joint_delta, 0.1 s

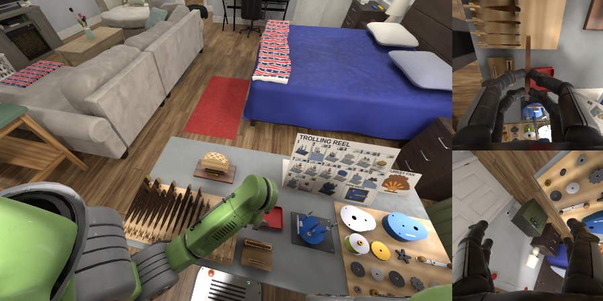R joints 80 -2 49 80 147 106 14, 179 -759 276, 11 -63 -77, 63 64 -44, 126, tips 18 -74 147, 18 74 147, -18 74 147, -18 -74 147. L joints -46 -43 80 78 121 143 -12, 315 -33 181, 8 -2 -100, 100 -1 8, 1, tips 18 8 145, 18 -9 146, -18 -9 146, -18 8 146. Torso joints 840. Base. Head 12 52. Camera 105 13 824, 60 13 -79, 21 -98 0

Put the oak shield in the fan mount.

R500501499499500499501500t500500500i500500500m500500500r500500500 L578482499528511460445499t500469477i500544464m500543465r500456464 B500500500 E500500
